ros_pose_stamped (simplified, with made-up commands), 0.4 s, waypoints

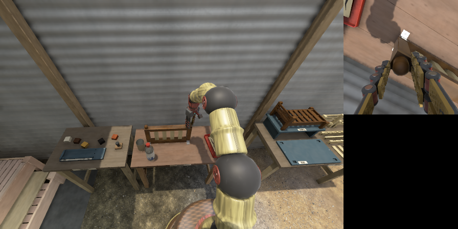R 717 -71 233, 1 1 -100, -46 89 0, 37. Camera 59 178 1082, 67 -10 -73, -15 -99 0
pose: {position: {x: 0.7165, y: -0.0714, z: 0.2329}, orientation: {x: -0.236, y: 0.972, z: 0.002, w: 0.005}}
gripper: {position: 0.0365}

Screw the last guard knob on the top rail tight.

pose: {position: {x: 0.7171, y: -0.0712, z: 0.2335}, orientation: {x: -0.643, y: 0.766, z: -0.002, w: 0.005}}
